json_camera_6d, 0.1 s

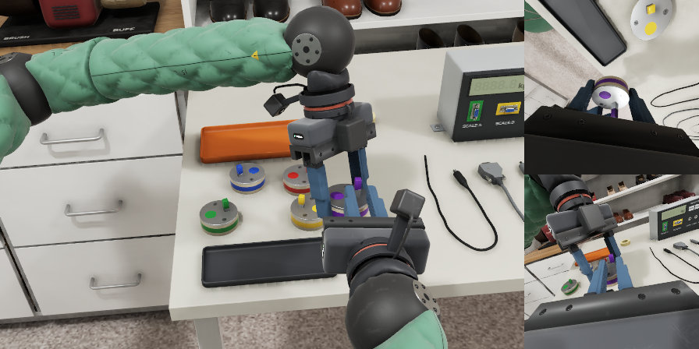R 124 28 708, 1 -53 85, 100 1 0, 17. L 108 34 752, 18 93 32, 77 -34 54, 59. Camera 585, -5 -81 -59
{"right": {"position": [0.124, 0.028, 0.708], "rotation": [0.008, -0.849, -0.528, 1.000, 0.010, -0.001], "gripper": 0.017}, "left": {"position": [0.108, 0.034, 0.752], "rotation": [-0.606, -0.144, 0.782, 0.774, -0.335, 0.538], "gripper": 0.059}}

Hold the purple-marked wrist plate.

{"right": {"position": [0.124, 0.039, 0.692], "rotation": [0.111, -0.844, -0.525, 0.994, 0.098, 0.053], "gripper": 0.017}, "left": {"position": [0.107, 0.033, 0.752], "rotation": [-0.606, -0.144, 0.782, 0.774, -0.335, 0.537], "gripper": 0.049}}
